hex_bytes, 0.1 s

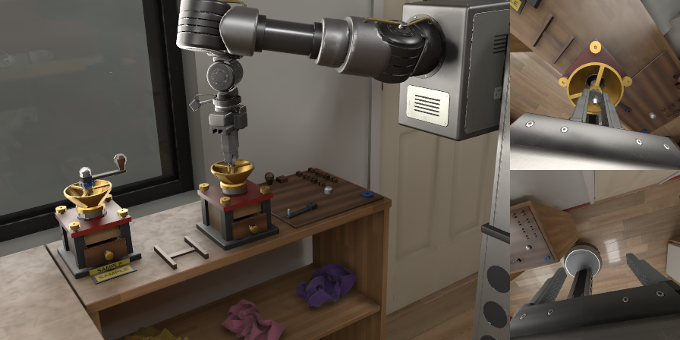R 531 307 1769, 0 100 0, 85 0 52, 110. L -84 463 1367, 0 100 0, 45 0 89, 21. Base. Camera 674, -2 35 94, 100 5 0

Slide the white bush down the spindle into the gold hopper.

8008008008008008000008037F981E800800800FFF800800800
